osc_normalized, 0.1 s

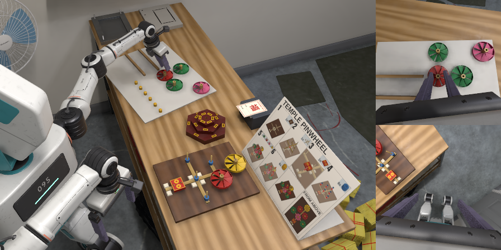R 372 32 236, 0 0 -100, 0 -100 0, 128. L 44 898 74, 13 31 -94, 92 -38 1, 33. Base. Camera 782 -337 1160, -31 62 -73, 90 44 0

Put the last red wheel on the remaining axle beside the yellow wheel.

[0.000, 0.000, 0.000, 0.000, 0.000, 0.000, -1.00, -0.005, 0.004, -0.028, 0.000, 0.000, 0.000, 0.49, 0.000, 0.000, 0.000]
